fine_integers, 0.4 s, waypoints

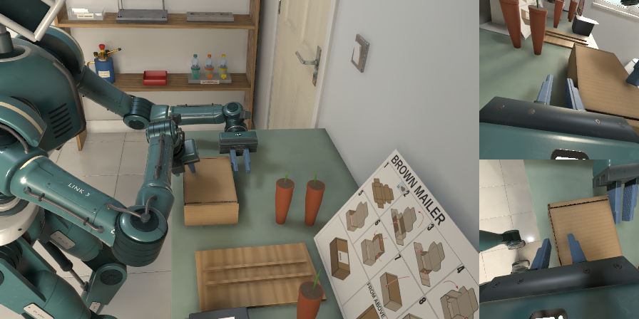R 397 29 930, 23 49 -84, 97 -4 25, 33. L 558 56 907, 1 -94 -35, -100 -1 -1, 24. Base. Camera 381 -936 1609, 14 82 -55, 99 -14 5
39668,2942,93005,-19835,-20425,-7969,3331,55847,5560,90675,14691,-14660,10276,2434,0,0,0

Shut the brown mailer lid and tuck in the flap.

39637,2950,92227,-19842,-20237,-7527,3318,55851,5562,90674,14689,-14661,10276,2434,-1,-8,-1
